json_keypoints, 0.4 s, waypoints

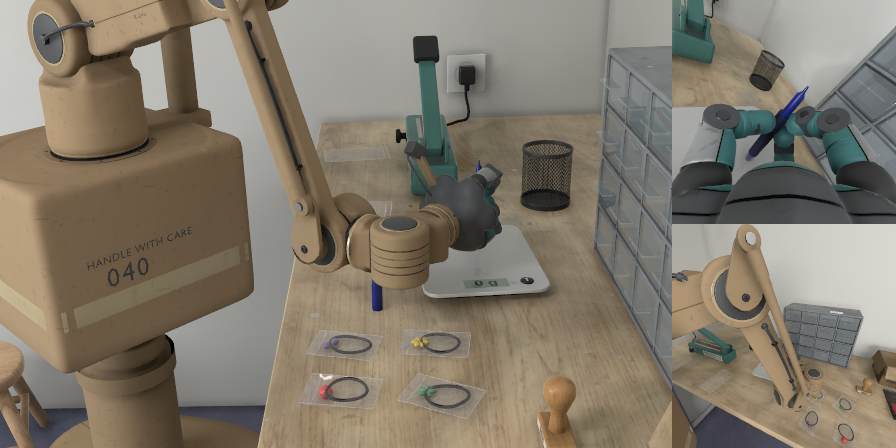R 554 293 116, -21 98 -1, 98 21 4, 10, tips 0 -21 109, 12 7 109, -10 6 110. Camera 1263 -609 560, -69 61 -39, 68 73 -5
{"arm": {"points": [578.4, 175.1, 117.2, 538.8, 289.4, 115.5, 568.5, 295.7, 116.6], "thumb": [0.0, -21.0, 109.0], "index": [12.3, 7.1, 109.2], "middle": [-10.0, 5.8, 109.8]}}

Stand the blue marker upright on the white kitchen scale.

{"arm": {"points": [577.8, 175.3, 113.5, 543.2, 290.6, 111.7, 562.8, 294.7, 112.4], "thumb": [0.0, -17.7, 107.0], "index": [9.9, 5.4, 107.0], "middle": [-5.8, 3.8, 106.0]}}
